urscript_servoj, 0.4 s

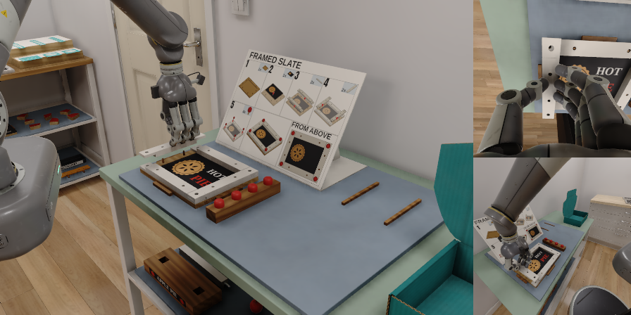R joints -67 45 -20 91 3 55 91, 429 475 95, 1 -1 -100, 41 -91 2, 8, tips 0 -18 176, 30 13 178, 0 13 178, -30 14 178. Torso joints 778. Base. Camera 298 -665 563, 22 87 -43, 96 -27 -4
servoj([-1.1616, 0.7861, -0.3455, 1.5869, 0.0532, 0.9684, 1.5860])
rq_move(241)
set_thumb([0.000, -0.018, 0.176])
set_index([0.030, 0.013, 0.178])
set_middle([0.000, 0.013, 0.178])
set_ring([-0.030, 0.014, 0.178])
set_torso([0.778])
set_base([0.000, 0.000, 0.0000])

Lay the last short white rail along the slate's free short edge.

servoj([-1.1586, 0.8087, -0.3349, 1.5862, 0.0741, 0.9360, 1.5915])
rq_move(255)
set_thumb([0.000, 0.009, 0.162])
set_index([0.030, -0.001, 0.172])
set_middle([0.000, -0.001, 0.171])
set_ring([-0.030, 0.000, 0.172])
